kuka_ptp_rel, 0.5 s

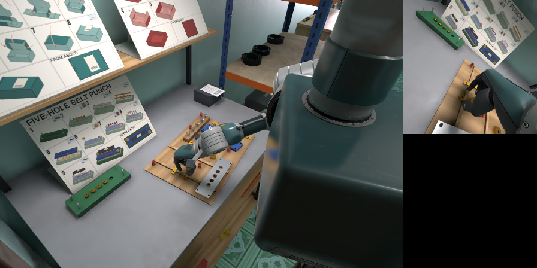R joints -25 54 -16 127 3 -61 66, 347 -267 56, 0 1 -100, 96 -27 0, 15, tips 15 25 124, 15 68 125, 6 44 74, -10 40 66, -22 39 59. Torso joints 813. Base. Camera 141 264 736, 20 -73 -66, -96 -29 3

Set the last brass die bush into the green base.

PTP_REL {A1 0.34, A2 -1.75, A3 -1.20, A4 -2.93, A5 -1.71, A6 2.15, A7 -0.42}
GRIP(15.2)
